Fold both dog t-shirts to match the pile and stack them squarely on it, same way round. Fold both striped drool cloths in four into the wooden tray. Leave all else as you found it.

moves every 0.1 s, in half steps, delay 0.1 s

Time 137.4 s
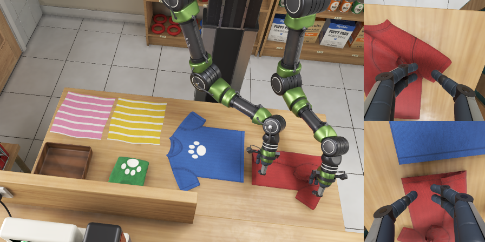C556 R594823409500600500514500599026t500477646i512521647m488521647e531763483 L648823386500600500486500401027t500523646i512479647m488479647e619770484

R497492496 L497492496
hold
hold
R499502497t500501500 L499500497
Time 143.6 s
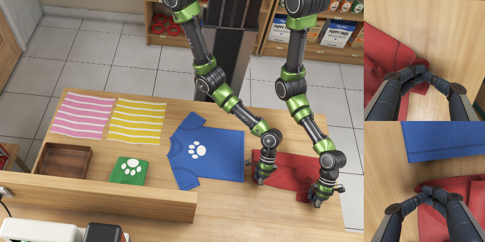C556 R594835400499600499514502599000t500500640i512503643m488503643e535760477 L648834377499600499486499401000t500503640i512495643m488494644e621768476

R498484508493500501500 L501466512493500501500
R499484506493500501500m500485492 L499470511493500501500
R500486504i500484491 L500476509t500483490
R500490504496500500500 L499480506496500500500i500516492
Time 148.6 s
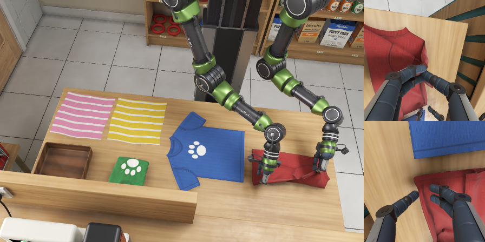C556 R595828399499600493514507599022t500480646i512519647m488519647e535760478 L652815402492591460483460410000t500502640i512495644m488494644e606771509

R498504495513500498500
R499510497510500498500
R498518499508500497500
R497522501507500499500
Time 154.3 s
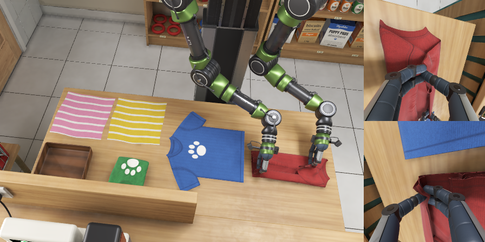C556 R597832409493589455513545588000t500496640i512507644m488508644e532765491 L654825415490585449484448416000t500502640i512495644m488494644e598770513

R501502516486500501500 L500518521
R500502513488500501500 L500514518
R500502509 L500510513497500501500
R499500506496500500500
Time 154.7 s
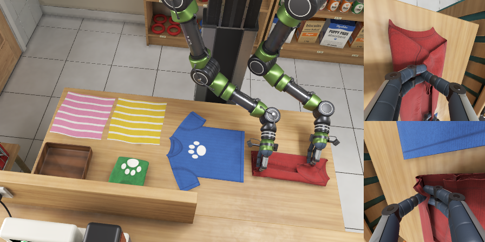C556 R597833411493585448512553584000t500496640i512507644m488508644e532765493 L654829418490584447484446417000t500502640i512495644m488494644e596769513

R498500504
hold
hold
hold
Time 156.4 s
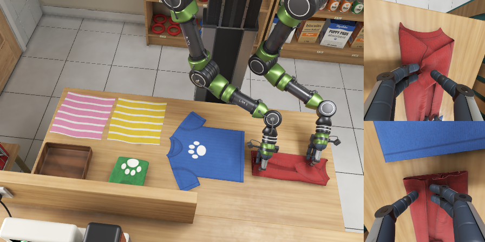C556 R598832416498599485514515598023t500479646i512519647m488519647e530765489 L654828420492592462483462409023t500521645i512481647m488480646e598769514

R496500503537500495500i500501500m500501500 L499484502516500495500
R495502502537500495500 L499482502518500496500
R496500500535500494500 L497480501518500496500
R496502500532500494500 L497480501515500497500
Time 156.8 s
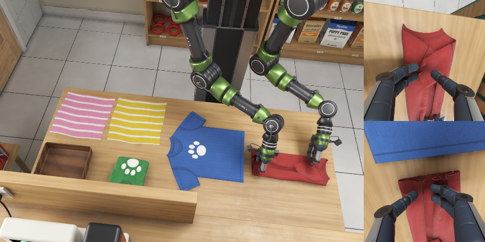C556 R597833417500600504514496599025t500479645i512520647m488521646e532763485 L654826421495595471482470406025t500521645i512480647m488480646e599770514

R496502500530500495500 L498478499515500497500
R496500500522500496500 L499480502514500499500
R496500503517500498500 L497478501514500499500t500501500i500499500m500499500
L498478499513500498500
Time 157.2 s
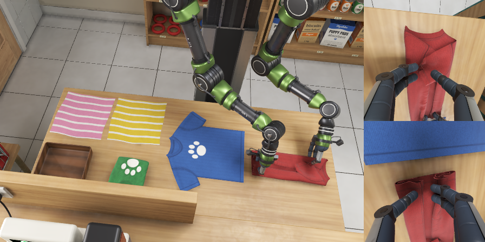C556 R597833417503598520514480597025t500479645i512520647m488521646e534761480 L654823421496598479482479404025t500521645i512480647m488480646e601770513

L498476499513500498500t500501500i500499500m500499500
L497476496513500498500t500501500
R497498501 L497476496513500498500
R497496501 L497476494511500497500
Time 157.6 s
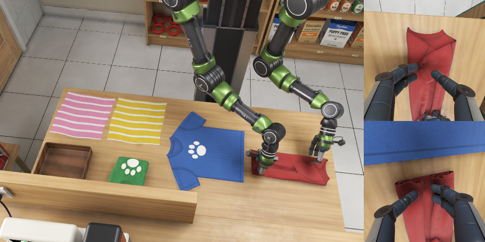C556 R597833417503597524514476596025t500479645i512520647m488521646e534761478 L654820420497599486482485403027t500522645i512479647m488479647e603770512

R497492501498500499500t500499500i500501500 L497476494508500497500i500499500m500499500
R498484504496500500500 L499476493508500497500
R499478506 L498476495507500499500
R498470508493500501500 L501476494507500499500
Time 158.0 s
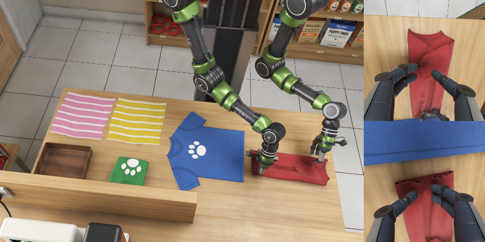C556 R597832417503597523514476596026t500478646i512521647m488521646e534761479 L654817419498600491481491402028t500523645i512478647m488478647e606771510

R500464509492500503500t500499500i500501500m500501500 L504474493507500499500t500501500
R500458509490500502500 L505474491505500498500
R501456507490500502500t500499500m500501500 L505474491505500498500
R501454507490500502500m500501500 L505474491505500498500
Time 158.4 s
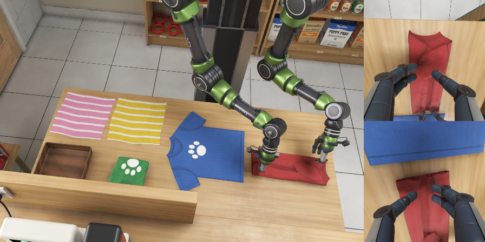C556 R597828418503598520514480597027t500477646i512522647m488521646e533762481 L655813418499600495481495402029t500523645i512478647m488478647e608771507

R500454509490500502500t500499500m500501500 L505474491505500498500i500499500
R500454509490500502500 L506476492505500498500
R498456508490500502500 L506478492
R498462508490500502500 L505480494503500499500
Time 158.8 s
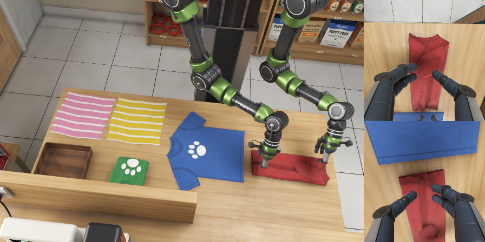C556 R597821419502599514514486598029t500476646i512522647m488522647e532763483 L656810417500600498481498402029t500524645i512477647m488478647e610771504

R498466508 L505482494503500499500
R499474506493500501500
R500480504 L501490498
hold
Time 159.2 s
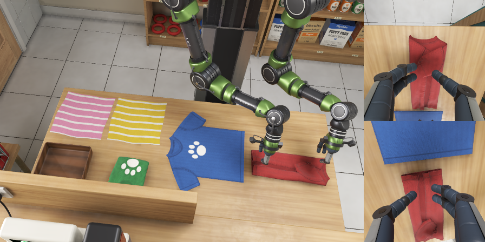C556 R597815419501600510514490599029t500476646i512522647m488522647e531764485 L657807415500600499481499402030t500524645i512477647m488478647e612771502

hold
hold
hold
R494498503 L497498501500506500500
R491498504 L497498501500512500500
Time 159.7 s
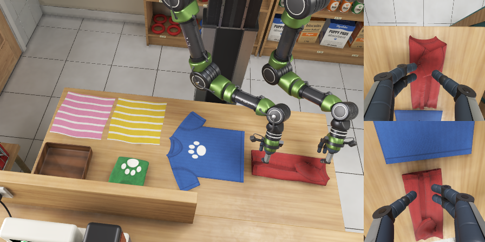C556 R597814420501600509514491599029t500476646i512522647m488522647e531764486 L657807415500600500481500402030t500524645i512477647m488478647e612771501

R480498508 L494500499500522500500
R473496508500502500500 L491500500500528500500
R462496512498504499500 L489500499500534500500
R453494516 L488500498500538500500
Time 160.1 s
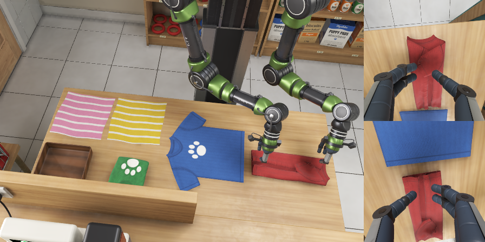C556 R595814420501600509514491599029t500476646i512522647m488522647e529765486 L656807415500600500471500404030t500524645i512477647m488478647e613771500

R445494519497506501500 L488500498500540500500
R437494521497506501500 L486500497500540500500
R430492522497508501500 L487500495500538500500
R423492525 L485500494500538500500
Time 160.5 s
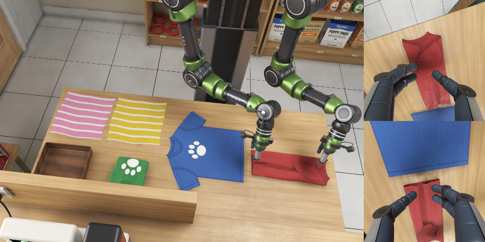C556 R586813423501600507517493598029t500476646i512522647m488522647e524767490 L655807414500600500452500412030t500524645i512477647m488478647e614771498

R418492527499508502500 L485500494500538500500
R413492529499508502500 L483500493497540501500
R408492528497510501500 L483500493496540500500
R405490529497508501500 L481502492493542501500
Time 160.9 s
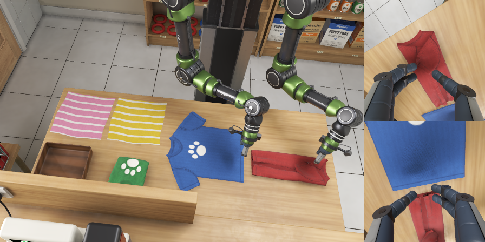C556 R574812426501600506521494597029t500476646i512522647m488522647e515770496 L653807413500600500435500424030t500524645i512477647m488478647e616771496

R403490530497510501500 L480502492489542499500
R400490531497510501500 L478502491488542498500m500499500
R399490533496510503500 L478502491486544497500
R399490533496510503500 L478502491484544496500
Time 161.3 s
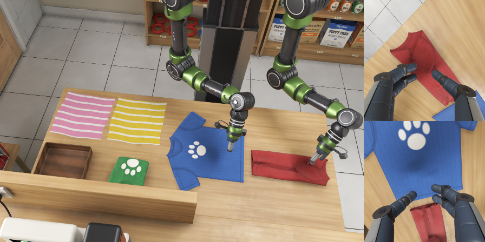C556 R560811430502600505526495596029t500476646i512522647m488522647e506771505 L650808411500600494420497441030t500524645i512477647m488477647e617771495

R400490531496508503500 L479502489482544495500
R403492530497508501500 L476502490480544494500
R405492529497508501500 L476504490480544492500
R408492528497510501500 L474504489480546492500
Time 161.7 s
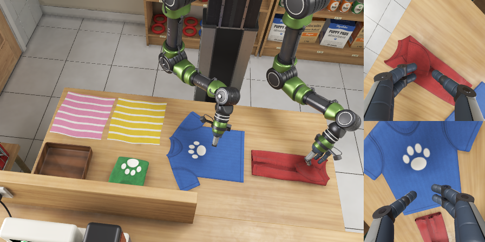C556 R544809435501600503531497595029t500476646i512522647m488522647e497771515 L647809409501599485408495461030t500524645i512477647m488477647e616771495

R411492528 L474504489478546491500
R415492528496508503500 L474502489479546489500
R421492526496508503500 L474504489478546486500
R426492524496508503500 L474502489479546484500t500501500
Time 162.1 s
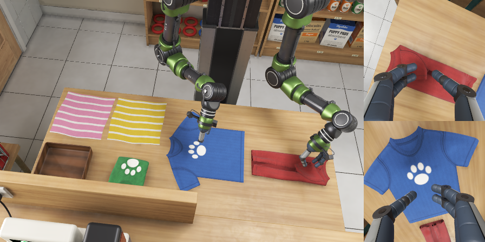C556 R531808439501600502535498594029t500476646i512522647m488522647e491769525 L643809407501597474401497485030t500524645i512477647m488477647e615771496

R434492522 L474504489481546485500
R442494519499506502500 L474504489482546484500
R450496517 L474504489482544484500
R459496514499504502500 L473504490484544483500
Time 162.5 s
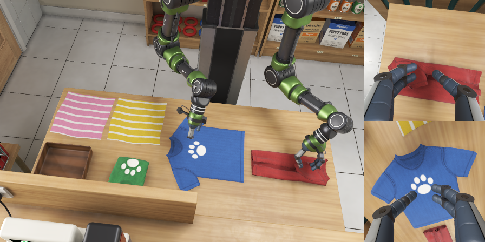C556 R521807442500600500538499592029t500476646i512522647m488522647e489767533 L639810404501593464401505510031t500525646i512477647m488477647e614771497

R469496511 L473504490485544481500
R479498509 L473504490486544479500
R488498505500502500500 L473504490487544477500
L473504490487544477500
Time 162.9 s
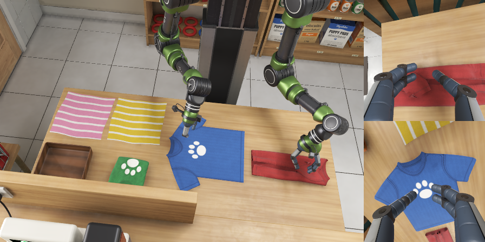C556 R516807443500600500539500592029t500476646i512522647m488522647e490766537 L635811402501590456407517532031t500525646i512477647m488477647e614771498

L472504492487542477500
L474504493487542477500
L474504493486542475500
L475504496486542475500i500499500m500499500
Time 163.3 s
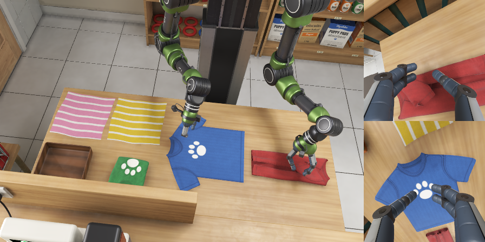C556 R515807443500600500540500592029t500476646i512522647m488522647e490766538 L631812401501586450419530550031t500525646i512477647m488477647e613771499

L475504496487540473500
L474504498487540473500
L474504498487538473500
L476504499489536474500
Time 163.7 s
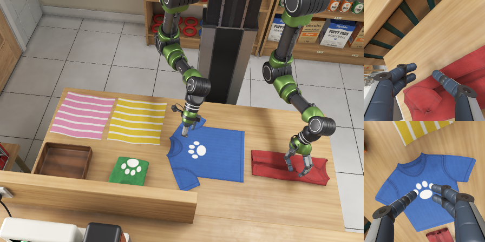C556 R515807443500600500540500592029t500476646i512522647m488522647e490766538 L627812400502582443437545563032t500525646i512476647m488476647e612771501

L484504501491526482500
L490502502495516488500
hold
hold
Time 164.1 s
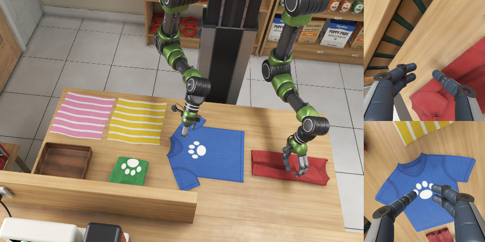C556 R515807443500600500540500592029t500476646i512522647m488522647e490766538 L625813399502580440451553569032t500525646i512476647m488476647e612771504

hold
hold
L495500502497510492500
L487502502495520484500
L480504503492530476500
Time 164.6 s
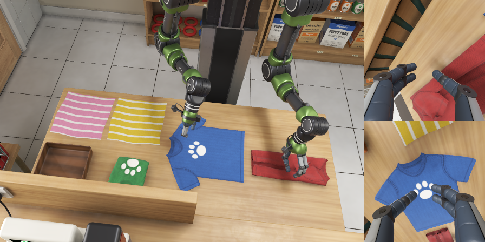C556 R515807443500600500540500592029t500476646i512522647m488522647e490766538 L624813399502579439454555570032t500525646i512476647m488476647e612771504

L478504504492534473500
L477504506493536471500
L477504508493538469500
L477504510496538469500
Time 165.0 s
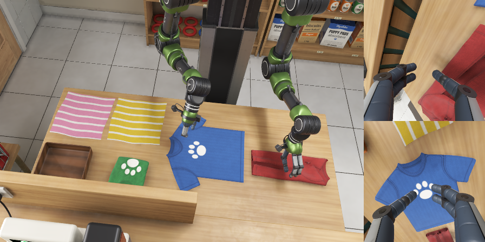C556 R515807443500600500540500592029t500476646i512522647m488522647e490766538 L621814400502577436475563574032t500525646i512476647m488476647e611771507

L478504511497538467500
L476504512500538466500
L476504515502538467500
L475504516504540466500
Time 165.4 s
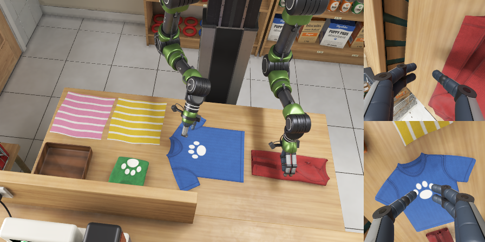C556 R515807443500600500540500592029t500476646i512522647m488522647e490766538 L617815401502576434501566576032t500525646i512476647m488476647e612771509

L475504516506540467500
L477504517507540465500
L476504519509540466500
L476504519511540467500
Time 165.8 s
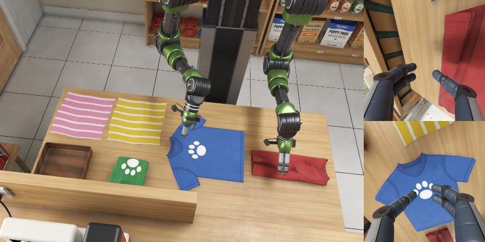C556 R515807443500600500540500592029t500476646i512522647m488522647e490766538 L614815403502577437529560574032t500525646i512476647m488476647e613771511

L475504521511542470500
L475504521513542471500
L475506521515542472500
L475506521515542472500
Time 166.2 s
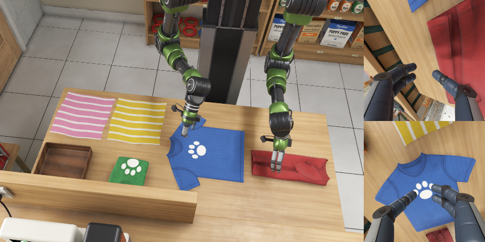C556 R515807443500600500540500592029t500476646i512522647m488522647e490766538 L610816406501581441554549568032t500525646i512476647m488476647e614771512

L478504520515542472500
L478504520514542473500
L478504520516540474500
L477506522515540476500
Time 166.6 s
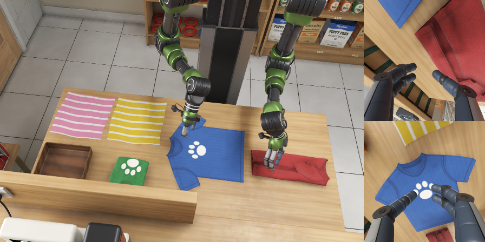C556 R515807443500600500540500592029t500476646i512522647m488522647e490766538 L606817409501585448574535557032t500525646i512476647m488476647e615771511

L480506521517540477500
L480506521516540479500
L480506521517538480500
L481506519518538482500
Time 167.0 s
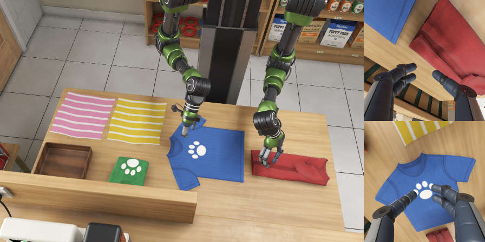C556 R515807443500600500540500592029t500476646i512522647m488522647e490766538 L603818412501589455588520542032t500525646i512476647m488476647e616771511

L482506518522536484500
L483506516523536487500
L483506516524534488500
L484506514525532491500
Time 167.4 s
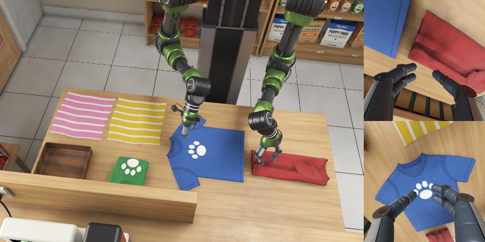C556 R515807443500600500540500592029t500476646i512522647m488522647e490766538 L600819415501594465596509526032t500525646i512476647m488476647e616771510

L485508512525530491500
L485508510526528493500
L485508510525528495500
L486510509524526497500
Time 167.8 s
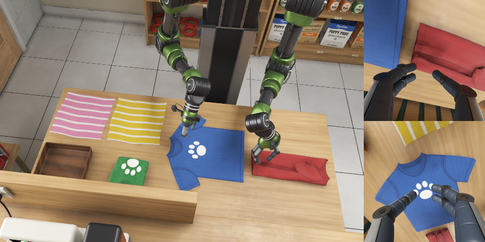C556 R515807443500600500540500592029t500476646i512522647m488522647e490766538 L598821417501598478599502511032t500525646i512476647m488476647e615771507

L486512509524524497500
L487516507522522498500
L489518508522522498500
L489518508519520499500
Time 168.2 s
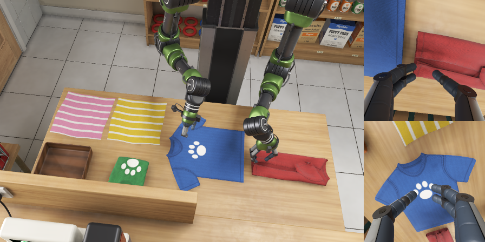C556 R515807443500600500540500592029t500476646i512522647m488522647e490766538 L596823419500600490600500498032t500525646i512476647m488476647e613771503

L492518507516518499500
L493514505511514501500
L495512504506512501500
hold
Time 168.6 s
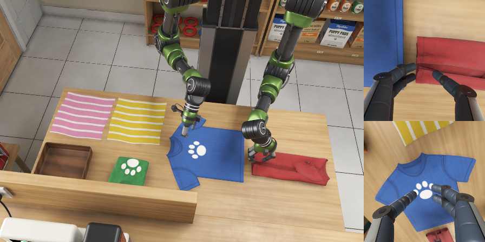C556 R515807443500600500540500592029t500476646i512522647m488522647e490766538 L594826420500600499599500489032t500525646i512476647m488476647e612771501

hold
L499500502
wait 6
L501502503
L499506502
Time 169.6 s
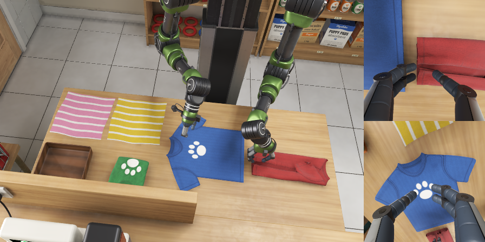C556 R515807443500600500540500592029t500476646i512522647m488522647e490766538 L594826420500600500599500486032t500525646i512476647m488476647e612771501

L499512502
L499516502
L499522502
L499524502
